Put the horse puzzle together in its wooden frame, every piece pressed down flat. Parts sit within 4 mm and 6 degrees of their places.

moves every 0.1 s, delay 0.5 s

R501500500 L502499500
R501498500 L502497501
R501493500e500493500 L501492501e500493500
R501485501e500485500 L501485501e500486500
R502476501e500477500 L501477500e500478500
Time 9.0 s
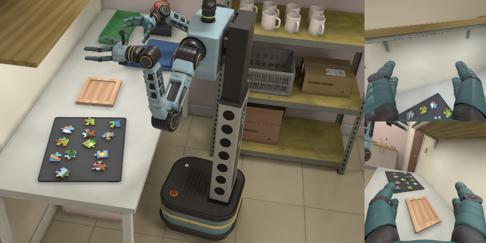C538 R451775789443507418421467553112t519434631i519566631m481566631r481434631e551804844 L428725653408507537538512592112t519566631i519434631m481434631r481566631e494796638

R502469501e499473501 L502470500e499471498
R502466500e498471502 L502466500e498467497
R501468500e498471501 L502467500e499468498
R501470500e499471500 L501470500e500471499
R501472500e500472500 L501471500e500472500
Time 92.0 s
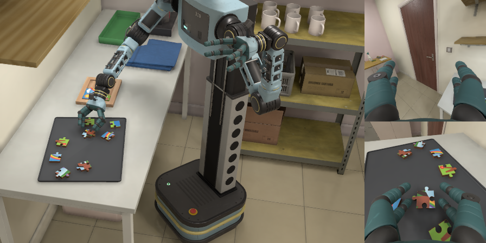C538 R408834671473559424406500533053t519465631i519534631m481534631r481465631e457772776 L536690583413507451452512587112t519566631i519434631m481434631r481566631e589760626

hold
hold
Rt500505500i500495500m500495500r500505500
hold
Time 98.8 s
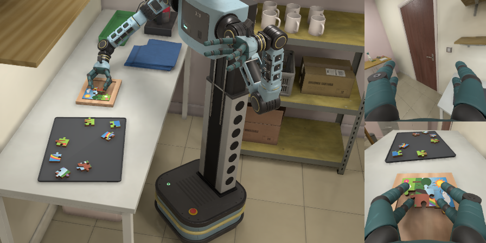C538 R408833752491551415401500510059t519462631i519538631m481533630r481467630e470758817 L536690583413507451452512587112t519566631i519434631m481434631r481566631e589760626

R501494501e498492506
R502488500e499488509
R509488497500500499500
R518490494500500497500
R524495493499500495500e513496509
R526499493499500495500e514500507
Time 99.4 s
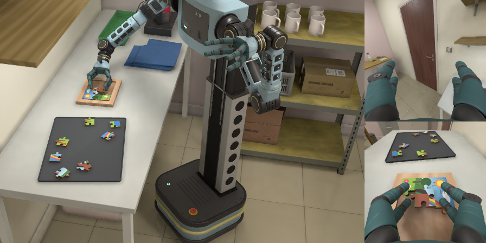C538 R408833752491551415401500510059t519462631i519538631m481538631r481462631e470758817 L536690583413507451452512587112t519566631i519434631m481434631r481566631e589760626

R519503495
R511505497
R505507499
R502508499
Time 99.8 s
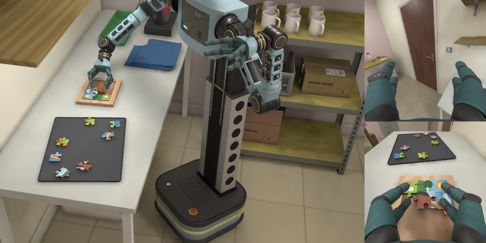C538 R410830751491552415401500510059t519462631i519538631m481538631r481462631e470754821 L535690583413507451452512587112t519566631i519434631m481434631r481566631e589760626

R502509499
R502510499
R501508499
Rm500501500
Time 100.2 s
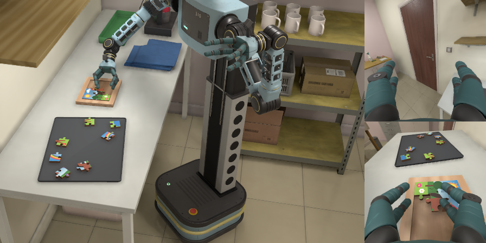C538 R416830749494552415401505510059t519462631i519538631m481538631r481462631e474754822 L536690583413507451452512587112t519566631i519434631m481434631r481566631e589760626

Rm500501501
R500507500500500497500
hold
hold
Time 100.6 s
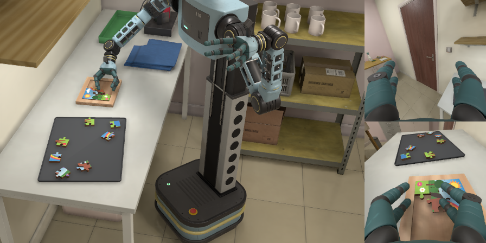C538 R417832749493551414401504510059t519462631i519538631m481537631r481462631e474756821 L536689583413507451452512587112t519566631i519434631m481434631r481566631e589760626

R500500500
R500494500m500502502
R497491497
R495491495
R494495493m500499500
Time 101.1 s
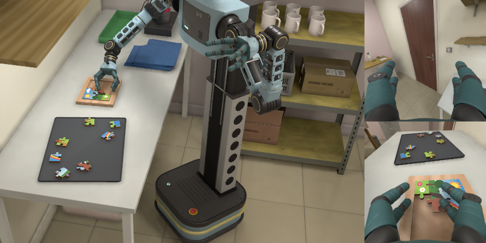C538 R417833749492551414401502510059t519462631i519538631m481537630r481462631e474757821 L537690583413507451452512587112t519566631i519434631m481434631r481566631e589760626

R494499492m500499499
R496502493
R498505496
R499506499
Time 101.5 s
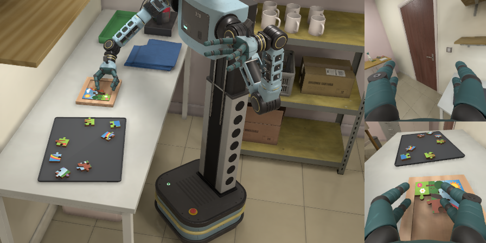C538 R416831748493552415401505510059t519462631i519538631m481539632r481462631e474755822 L535690583413507451452512587112t519566631i519434631m481434631r481566631e589760626

R499507500
R498509500
R498512500
R499509499
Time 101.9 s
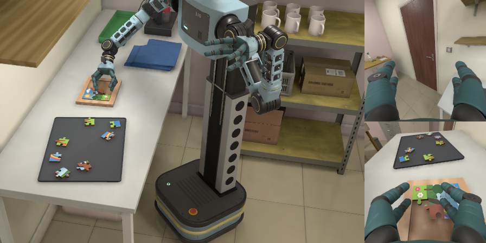C538 R415831746494551414401506510059t519462631i519538631m481538631r481462631e472756820 L536690583413507451452512587112t519566631i519434631m481434631r481566631e589760625

hold
R501505500
hold
hold
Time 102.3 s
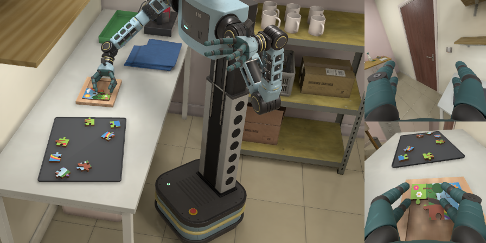C538 R414833745494551414401505510059t519462631i519538631m481538631r481462631e472758819 L536690583413507451452512587112t519566631i519434631m481434631r481566631e589760626

R501498500501500501500m500502501
R502492499501500504500
R502487495
R503484490500502503500
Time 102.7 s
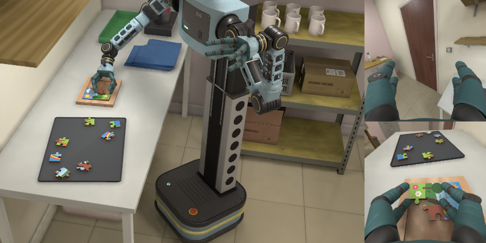C538 R414834745493551414401504510059t519462631i519538631m481537631r481462631e472759818 L536690583413507451452512587112t519566631i519434631m481434631r481566631e589760626

R505485479499504501500m500499500e500491506
R508487467499506500500
R511490452499508500500
R513492440499511500500
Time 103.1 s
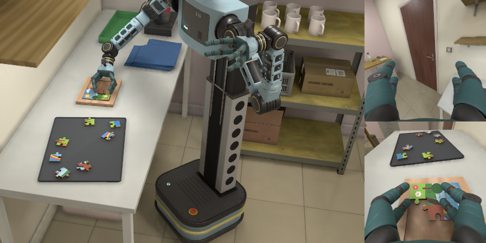C538 R414833745492552415401501510059t519462631i519538631m481539631r481462631e473758819 L536690583413507451452512587112t519566631i519434631m481434631r481566631e589760626

R514493431499512500500
R515493427499513500500
R515493427498513501500e451495472
R515495430498513501500e447495463
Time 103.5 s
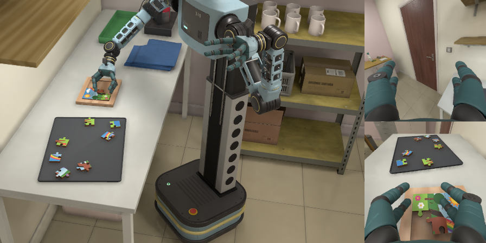C538 R416829738487552415401500515059t519462631i519538631m481538631r481462631e473756821 L536689583413507451452512587112t519566631i519434631m481434631r481566631e589760626

R514499434499513501500e456504455
R515503434500512500500
R515506432501512500500
R516508431500512500500
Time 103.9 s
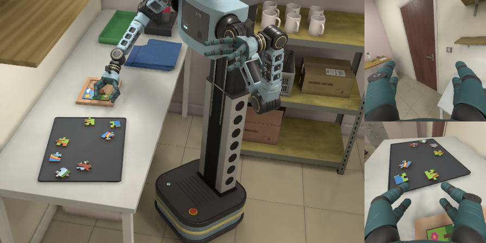C538 R421827715476551417404500528060t519462631i519538631m481538631r481462631e468757817 L536690583413507451452512587112t519566631i519434631m481434631r481566631e589760626

R515509437500511500500
R513510446500510500500
R509510461500507500500
R507509474500505500500e513517471
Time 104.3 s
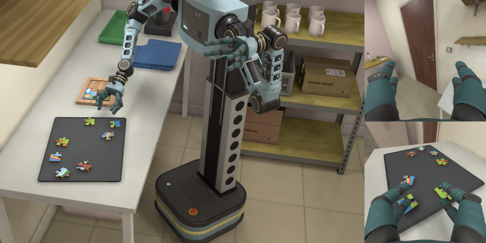C538 R425827693464549421409500542060t519462631i519538631m481538631r481462631e454758804 L535690583413507451452512587112t519566631i519434631m481434631r481566631e589760626

R504506487
R502504495
hold
hold
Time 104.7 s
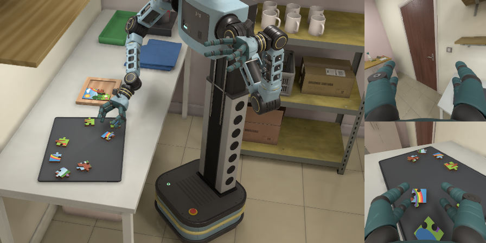C538 R430830673454549426415500552060t519462631i519538631m481538631r481462631e454768785 L536690583413507451452512587112t519566631i519434631m481434631r481566631e589760626

hold
R499506501t500503500i500497500m500496500r500503500
R499511501i500494500m500495500r500506500
R499515502499500501500i500497500m500497500r500503500
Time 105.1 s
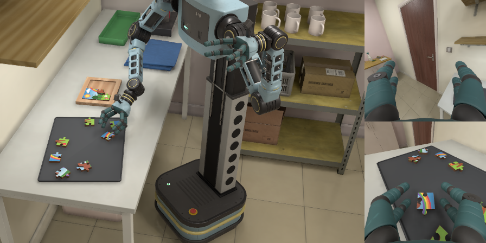C538 R432832668452549427417500555060t519462631i519538631m481538631r481462631e458772778 L536690583413507451452512587112t519566631i519434631m481434631r481566631e589760626

R499515502t500505499i500492499m500492499r500508499
R500513502t500501500i500501500m500500499r500499500
R501510502i500501500m500501500r500499500
R501505501t500498500
hold
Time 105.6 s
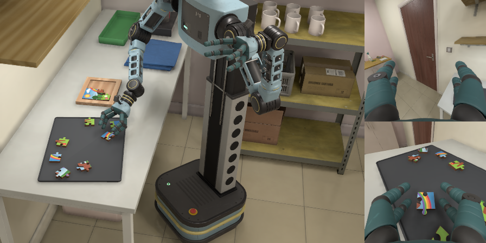C538 R431834668452549427417500555056t519464631i519536631m481536631r481464631e459773777 L536690583413507451452512587112t519566631i519434631m481434631r481566631e589760626

hold
hold
Rt500505500i500495500m500495500r500505500
hold
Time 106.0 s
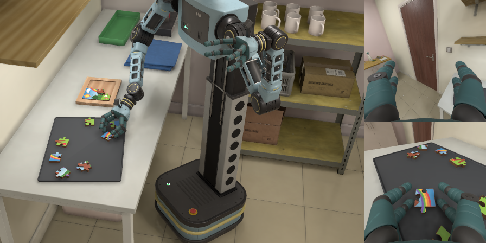C538 R431838668452548427416500555051t519466631i519533631m481533631r481467631e461775775 L536690583413507451452512587112t519566631i519434631m481434631r481566631e589760626

Rt500505500m500495500
Rt500505500i500495500m500495500r500505500
Rt500505500i500495500m500495500r500505500
Rt500501500i500499500m500498500r500501500
Rt500503499i500495499m500493498r500506499
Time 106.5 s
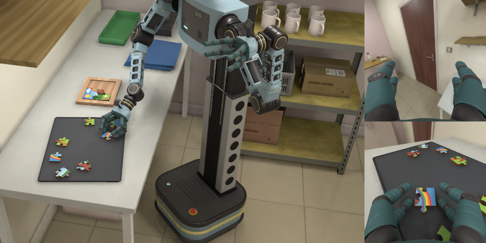C538 R431839668452548427417500555049t519468631i519532631m481533631r481467631e461775775 L536690583413507451452512587112t519566631i519434631m481434631r481566631e589760626

Rt500507498i500488497m500486496r500514497
R500497501t500511497i500482495m500479494r500520495
R500493501r500520494
R499486503500499500500t500495502i500508503m500498501r500503500
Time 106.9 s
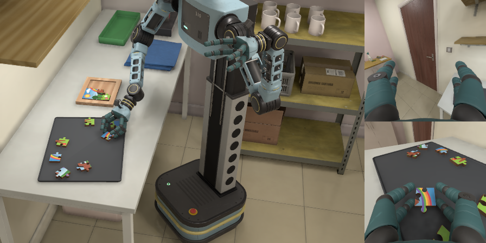C538 R431839668452548427417500555037t519473631i519527631m481529631r481471631e461775775 L536690583413507451452512587112t519566631i519434631m481434631r481566631e589760626

R498481508i500513504r500504500
R495477516500497500500
R492478527500496500500m500496500r500505500
R487480541500494500500m500495499r500506499
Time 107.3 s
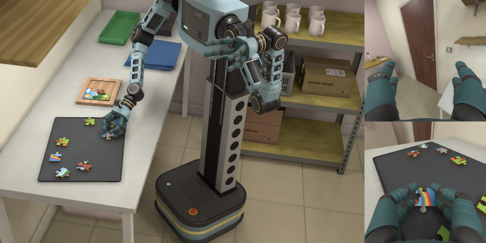C538 R431838668452548427417500555017t519482629i519514628m481527631r481472631e461775775 L536690583413507451452512587112t519566631i519434631m481434631r481566631e589760626

R483484554500492500500m500494499
R480487564499491500500m500493499r500507499
R479490569499490500500
R478492570499490500500m500492498r500507499
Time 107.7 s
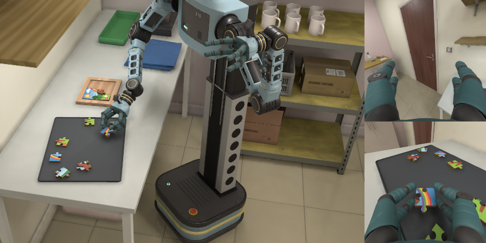C538 R430832671453548426416500554032t519475631i519524631m481529632r481472631e458772779 L536690583413507451452512587112t519566631i519434631m481434631r481566631e589760626

R479495568499489500500r500508499
R479498568500489500500m500491498
R478502571502490500500m500491498r500509498e553510531
R477504576502491501500r500510498e547508523
